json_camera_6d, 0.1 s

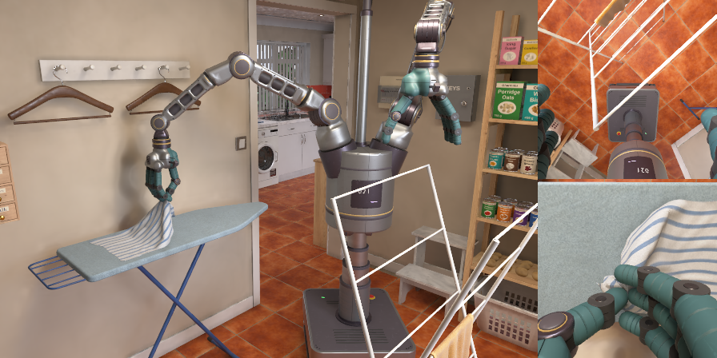R -495 79 1988, -1 97 24, -71 17 -69, 0, tips 0 -14 231, 37 -5 230, 0 13 236, -37 0 230. L 530 -151 1475, 1 97 26, -100 1 0, 202, tips 0 120 232, 37 -117 234, 0 -117 234, -37 -117 234. Camera 1646, -1 -97 -25
{"right": {"position": [-0.495, 0.079, 1.988], "rotation": [0.708, 0.176, -0.684, -0.707, 0.166, -0.688], "gripper": 0.000, "thumb": [0.000, -0.014, 0.231], "index": [0.037, -0.005, 0.230], "middle": [0.000, 0.013, 0.236], "ring": [-0.037, 0.000, 0.230]}, "left": {"position": [0.530, -0.151, 1.475], "rotation": [-0.002, 0.255, -0.967, -1.000, 0.007, 0.004], "gripper": 0.202, "thumb": [0.000, 0.120, 0.232], "index": [0.037, -0.117, 0.234], "middle": [0.000, -0.117, 0.234], "ring": [-0.037, -0.117, 0.234]}}

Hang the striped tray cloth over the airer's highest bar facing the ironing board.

{"right": {"position": [-0.511, 0.050, 1.956], "rotation": [0.708, 0.177, -0.684, -0.706, 0.167, -0.688], "gripper": 0.000, "thumb": [0.000, 0.003, 0.223], "index": [0.037, -0.004, 0.230], "middle": [0.000, -0.003, 0.230], "ring": [-0.037, 0.000, 0.231]}, "left": {"position": [0.530, -0.151, 1.475], "rotation": [-0.002, 0.255, -0.967, -1.000, 0.006, 0.004], "gripper": 0.202, "thumb": [0.000, 0.120, 0.232], "index": [0.037, -0.117, 0.234], "middle": [0.000, -0.117, 0.234], "ring": [-0.037, -0.117, 0.234]}}
